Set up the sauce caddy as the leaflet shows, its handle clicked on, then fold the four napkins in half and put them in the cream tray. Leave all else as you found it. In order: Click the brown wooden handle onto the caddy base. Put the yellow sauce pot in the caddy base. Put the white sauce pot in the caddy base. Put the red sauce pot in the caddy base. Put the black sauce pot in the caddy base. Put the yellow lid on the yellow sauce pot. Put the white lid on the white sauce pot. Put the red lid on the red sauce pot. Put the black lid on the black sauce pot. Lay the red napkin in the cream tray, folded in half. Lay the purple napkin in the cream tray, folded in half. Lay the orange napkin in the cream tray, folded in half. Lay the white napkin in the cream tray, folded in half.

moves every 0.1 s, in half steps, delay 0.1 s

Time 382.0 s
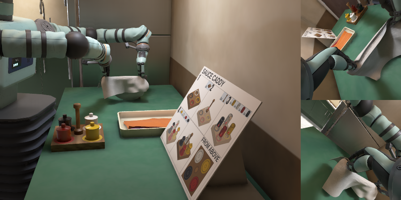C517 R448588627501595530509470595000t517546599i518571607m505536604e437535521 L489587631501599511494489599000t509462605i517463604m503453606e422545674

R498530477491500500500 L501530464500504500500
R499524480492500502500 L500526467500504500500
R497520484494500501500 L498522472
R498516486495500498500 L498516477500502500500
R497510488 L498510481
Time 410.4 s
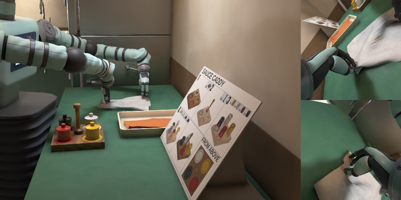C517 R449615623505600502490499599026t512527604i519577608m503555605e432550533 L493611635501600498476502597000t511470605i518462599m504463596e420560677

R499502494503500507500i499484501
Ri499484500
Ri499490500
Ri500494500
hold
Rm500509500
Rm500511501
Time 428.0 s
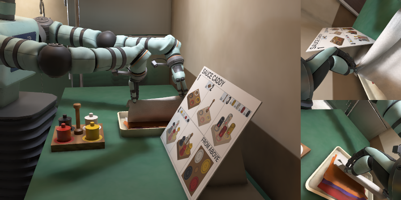C517 R486587542500600500495500600000t511528605i518539600m504539598e434538471 L531584547524597499483505598000t510470605i518462599m504462597e453541602

hold
R497500504 L494498505502500499500
R496502506503500501500 L494502510
R496502511504500500500 L491504513503500501500
R495504513504500500500 L491506518504500500500
R495508518505500502500 L492508521504500500500
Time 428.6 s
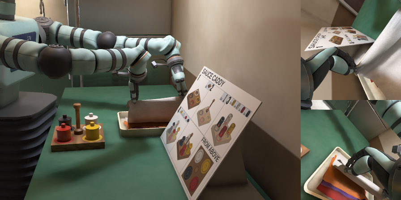C517 R485588543500600502495498600000t511528605i518539600m504539598e434539472 L531585549524597501483503599000t510470605i518462599m504462597e453543605

R497510521507500501500 L492512524505500502500
R495512522509500500500 L491514527508500503500
R495514522509500500500 L491516527509500500500
R495514522507500501500 L492518526509500500500
R494516525507500501500 L492520526508500503500
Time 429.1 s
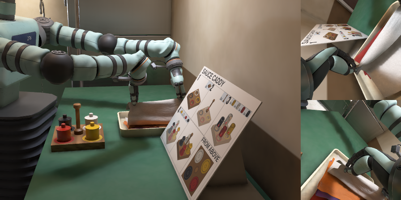C517 R485592549499600509495491599000t511528605i518539600m504539598e435545475 L530590556523597508483496599000t510470605i518462599m504462597e453546609

R495516522509500500500 L492518524508500503500
R495516522509500500500e501518517 L492518524507500501500
R496516520507500501500 L492520524507500501500
R496516520507500501500 L492522524508500503500
R494518520509500500500 L492524521508498503500
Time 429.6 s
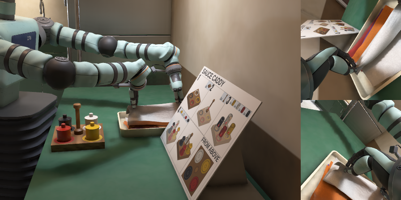C517 R484598556497598517495482598000t511528605i518539600m504539598e435550479 L529598563521597516484487598000t510470605i518462599m504462597e453548610

R495518518507500501500 L493522519507500501500
R495516518507500501500 L493522519507500501500
R494516516506500499500 L491520518508500503500
R495514513504500500500 L492516515507500501500
R496508511504500500500 L493512512504500500500
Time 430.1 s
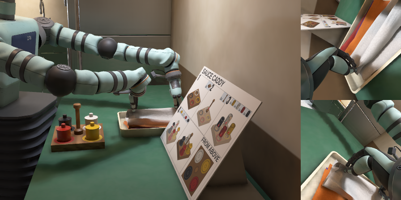C517 R484603561497597523495477597000t511528605i518539600m504539598e434556482 L529604568519596522484481597000t510470605i518462599m504462597e452549609

R495506509 L492508511503500501500
R496504506502500499500 L492502506503500501500
L493498503
hold
L494496501
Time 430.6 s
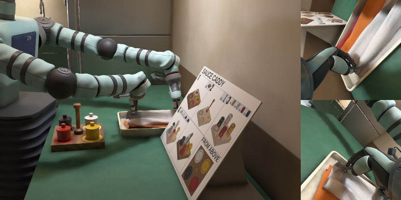C517 R484605563496597525495475597000t511528605i518539600m504539598e434557483 L529606569518595524484478596000t510470605i518462599m504462597e452550609

hold
hold
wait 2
R496494502 L493494503
R497492504503500501500 L493492503
R495488504 L491490504497500499500
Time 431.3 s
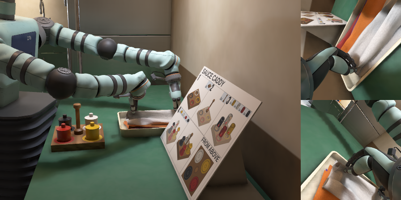C517 R484604563496596526495474596000t511528605i518539600m504539598e434557483 L529606570518595525484478596000t510470605i518462599m504462597e452550609

R495484507503500501500 L491488504
R495484507 L492486506499500498500
R496484506504500500500 L494486505499500498500
R497486504 L493490503497500499500
R496492502
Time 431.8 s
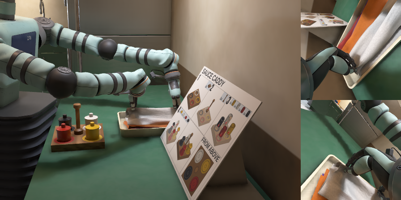C517 R483601565496596529495471596000t511528605i518539600m504539598e434557483 L528604571520595523484480597000t510470605i518462599m504462597e452551615

R496494502 L494494501
L496494500
hold
hold
hold
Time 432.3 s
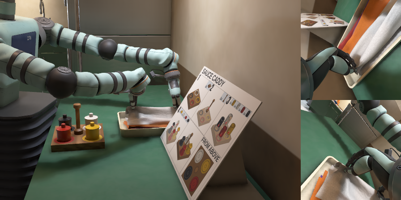C517 R483601565496596529495471596000t511528605i518539600m504539598e434557483 L528604571519595522483481597000t510470605i518462599m504462597e452551615

hold
L492496502
hold
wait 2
R496500502 L495498503
R495502504 L495502503
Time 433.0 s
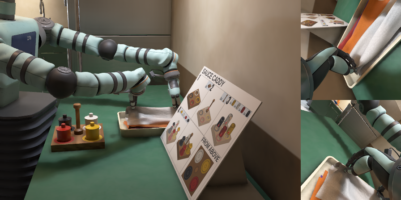C517 R483601565496596529495471596000t511528605i518539600m504539598e434557483 L528604571519595522483481597000t510470605i518462599m504462597e452552616

R496504506 L495504504
R497508508 L494506505
R496510511 L494508505
R495510509 L494508505
R496508500 L494506501
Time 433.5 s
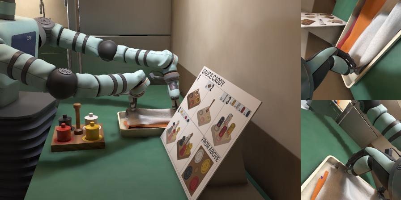C517 R483604568496596529495471596000t511528605i518539600m504539598e434559486 L528607572519596522483481597000t510470605i518462599m504462597e452553616

R498504492 L496502497
R500504487 L497500493
R499504485 L496500491
R499504485 L497500493499500498500
R499504485 L497500493
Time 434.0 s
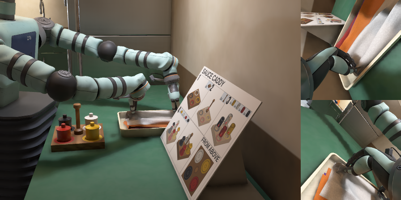C517 R483606564496596529495471596000t511528605i518539600m504539598e433560484 L528608570520595522483481597000t510470605i518462599m504462597e452553614

R499506485 L495502494496500497500
R499506485497500499500 L495500494494500496500
R500504487 L497500493
R499504489e502496499 L497500493496500497500
R499502489e502496499 L496498495496500497500
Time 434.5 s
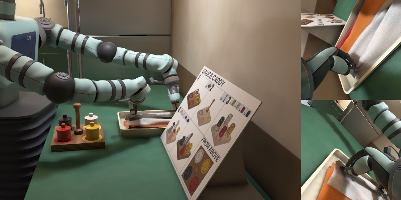C517 R484608561496596528495472596000t511528605i518539600m504539598e432560482 L528610568521596519483484597000t510470605i518462599m504462597e451555613

R498500492498500501500 L495498498
L495496498497500499500
hold
hold
R497494499499500498500 L494492501
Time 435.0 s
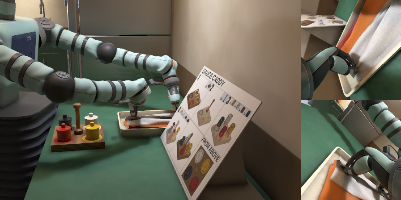C517 R484609559495596527495473596000t511528605i518539600m504539598e432560482 L528610567522596517483487598000t510470605i518462599m504462597e451555614

R497490499 L496488500
R497484499497500499500 L495482498497500499500e504490503
R498480496496500500500 L495476498495500498500
R498478496494500501500 L496470500495500498500
R496474497493500499500 L496466495495500498500
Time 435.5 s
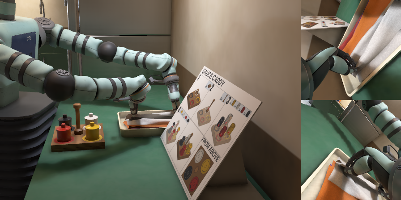C517 R484606559496597524495476597000t511528605i518539600m504539598e433557481 L528605567523596514483490598000t510470605i518462599m504462597e452554617

R497468495493500499500 L496462495495500498500
R499466494493500499500 L496460495492502497500
R499466494492500497500 L497460493492502497500
R498468490490500498500 L498460490492500497500
R498470487490500498500 L499462485492500497500
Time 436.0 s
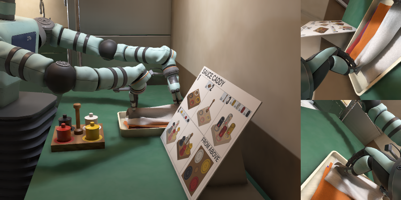C517 R484597557498599516495484599000t511528605i518539600m504539598e435549479 L529595565526596508483497599000t510470605i518462599m504462597e452552621

R500472482490500498500 L499466480491500495500
R500476478488500499500 L500470476490500494500
R502480477488500499500 L501474473490500494500
R501484475488500499500 L499476470490500494500
R502488472488500499500 L501480469490500494500
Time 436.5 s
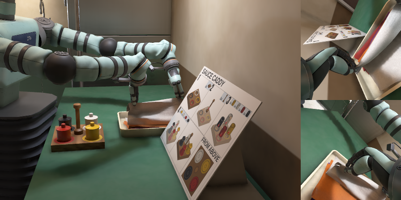C517 R485592551499600507495493600000t511528605i518539600m504538598e435543476 L530589558530595500483505598000t510470605i518462599m504462597e453551619

R501492471488500499500 L501488469488500494500
R502498468490500498500 L500494467489498496500
R502504468490500498500 L502500466491498495500
R502510468493500499500 L502506468490500494500
R503512470493500499500e497498495 L501510469492500493500
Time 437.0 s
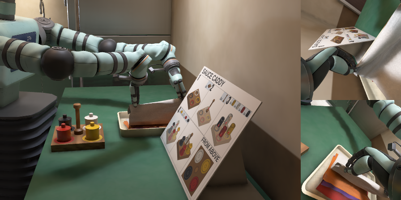C517 R486593542500600497495503600000t511528605i518539600m504538597e434541473 L531588548534594491483515597000t510470605i518462599m504462597e452552613

R501512475493500499500e498498496 L501508473493500495500
R501508479e499502498 L499506479494500496500
R500506482497500499500 L496504482495500498500
R498504487497500499500 L497502488496498497500
R498502492497500499500 L497500493
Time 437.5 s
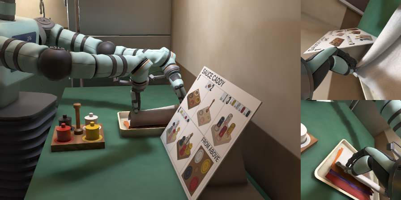C517 R487596535501600493495507600000t511528605i518539600m504538597e434540471 L532591542537592486484522596000t510470605i518462599m504462597e451553608

L496498497499500498500
hold
hold
hold
hold
R497496504502500499500 L494496505501500502500
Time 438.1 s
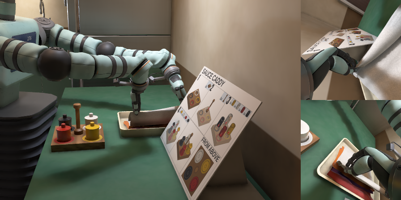C517 R488597535501600492495508600000t511528605i518539600m504538597e434540471 L532591541538591485484522596000t510470605i518462599m504462597e451553608

R496496506504500500500 L494496510503500501500
R494498512507500501500 L494496516505500502500
R494498516508500503500 L492498520506500504500
R494498520510500502500 L492498524509500505500
R495498522513500500500 L491498528510500506500
